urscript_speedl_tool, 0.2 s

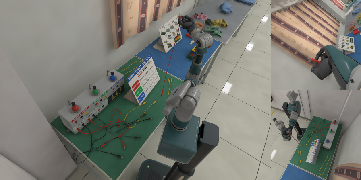R 286 506 1023, -89 -11 44, 44 -1 90, 1, tips 19 35 106, 19 57 107, 7 45 63, -10 43 56, -22 41 51. Base. Camera 1249, 4 76 65, 100 -5 0

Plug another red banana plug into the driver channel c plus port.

speedl(in_tool([0.010, 0.002, 0.002, 0.00, 0.00, 0.00]), a=5)
rq_move(255)
set_thumb([0.000, 0.000, 0.000])
set_index([0.000, 0.000, 0.000])
set_middle([0.000, 0.000, 0.000])
set_ring([0.000, 0.000, 0.000])
set_little([0.000, 0.000, 0.000])
set_base([0.000, 0.000, 0.00])
